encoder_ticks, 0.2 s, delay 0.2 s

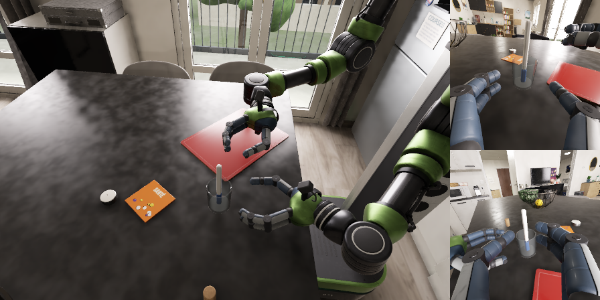R joints -29 9 76 86 -75 1, 495 223 1008, 44 89 -11, 90 -44 0, 34, tips 0 -26 146, 12 25 147, -12 25 147. L joints 50 -16 93 80 -99 -8, 453 312 937, 97 -18 -17, -18 -98 0, 81, tips 0 50 146, 12 -48 147, -12 -48 147. Torso joints 719. Camera 488 632 1399, 7 -71 -70, -99 -11 2
1715,2152,2918,3030,1199,2055,34,0,-26,146,12,25,147,-12,25,147,2616,1870,3103,2960,926,1958,81,0,50,146,12,-48,147,-12,-48,147,719

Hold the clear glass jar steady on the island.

1707,2167,2895,3033,1208,2047,29,0,-22,145,12,22,146,-12,22,146,2585,1889,3078,2967,957,1956,73,0,46,146,12,-44,147,-12,-44,147,719
